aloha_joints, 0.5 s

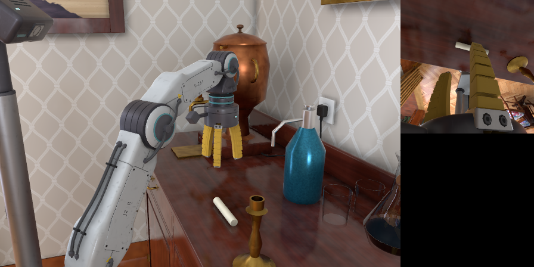R joints -33 26 51 104 3, 414 235 151, 0 0 -100, 50 -86 0, 71. Torso joints 294. Camera 98 -587 486, 29 91 -29, 95 -30 -1
[-0.583, 0.447, 0.885, 1.812, 0.055, 0.71, 0.294]

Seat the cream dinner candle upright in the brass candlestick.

[-0.583, 0.456, 0.852, 1.837, 0.055, 0.70, 0.244]
